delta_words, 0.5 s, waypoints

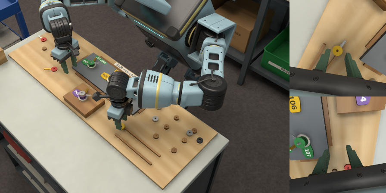R -323 1030 1043, 3 100 -3, -57 -1 -82, 42. L -90 1047 764, 0 100 0, 40 0 91, 37. Base. Camera 1097, 0 76 65, 100 0 0

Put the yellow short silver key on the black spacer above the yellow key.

R left 85 down 15 away 39 tipaway 1 ccw 10 tipleft 1 L right 0 tipaway 0 B500499500
